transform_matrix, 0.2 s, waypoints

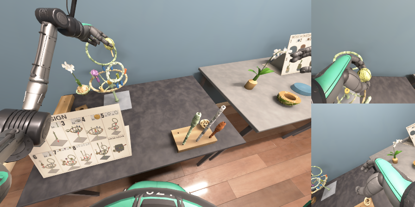R 408 -380 485, 29 79 -54, 94 -34 0, 53, tips 15 13 124, 24 81 125, 7 81 125, -10 40 66, -21 39 59. L 677 259 429, 35 -61 -71, -86 -51 1, 41, tips 15 -18 124, 24 -74 125, 7 -75 126, -10 -41 64, -22 -39 59. Base. Head 3 45. Camera 110 4 638, 66 3 -75, 4 -100 0
right matrix: 0.180 0.940 0.291 0.408 0.505 -0.342 0.793 -0.380 0.844 0.004 -0.536 0.485; gripper: 0.053; thumb: 0.015 0.013 0.124; index: 0.024 0.081 0.125; middle: 0.007 0.081 0.125; ring: -0.010 0.040 0.066; little: -0.021 0.039 0.059
left matrix: 0.362 -0.862 0.354 0.677 -0.606 -0.506 -0.613 0.259 0.708 0.007 -0.706 0.429; gripper: 0.041; thumb: 0.015 -0.018 0.124; index: 0.024 -0.074 0.125; middle: 0.007 -0.075 0.126; ring: -0.010 -0.041 0.064; little: -0.022 -0.039 0.059
base: 0.000 0.000 0.000
head: 0.044 0.784

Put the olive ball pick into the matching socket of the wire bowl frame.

right matrix: 0.188 0.937 0.295 0.408 0.509 -0.350 0.787 -0.381 0.840 0.002 -0.542 0.485; gripper: 0.054; thumb: 0.015 0.012 0.124; middle: 0.007 0.082 0.125
left matrix: 0.367 -0.856 0.364 0.682 -0.603 -0.517 -0.608 0.265 0.708 0.004 -0.706 0.385; gripper: 0.038; thumb: 0.015 -0.020 0.124; index: 0.023 -0.073 0.125; middle: 0.006 -0.074 0.125; little: -0.021 -0.039 0.058
head: 0.045 0.782
